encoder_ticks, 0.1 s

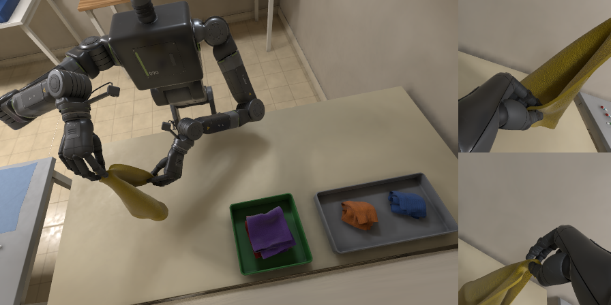R joints 97 41 -69 115 49 -89 65, 524 -134 407, 37 1 -93, 93 3 37, 0, tips 13 45 122, 23 57 126, 4 59 127, -13 50 122, -27 52 109. L joints 34 18 -48 114 18 -53 101, 473 -86 209, 14 -91 -40, -98 -18 7, 0, tips 15 -41 125, 22 -52 126, 3 -48 125, -12 -47 122, -28 -49 109. Torso joints 325. Base. Camera 824 210 910, -50 -2 -87, 14 99 -10
3150,2513,1265,3354,2605,1034,2787,0,13,45,122,23,57,126,4,59,127,-13,50,122,-27,52,109,2440,2258,1498,3347,2248,1442,3200,0,15,-41,125,22,-52,126,3,-48,125,-12,-47,122,-28,-49,109,325,0,0,2048

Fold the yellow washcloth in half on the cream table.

3150,2513,1266,3354,2605,1034,2787,0,19,69,109,20,40,118,4,47,121,-13,50,122,-27,52,109,2439,2259,1498,3348,2247,1442,3200,0,19,-76,107,19,-31,116,4,-39,120,-12,-47,122,-28,-49,109,325,0,0,2048
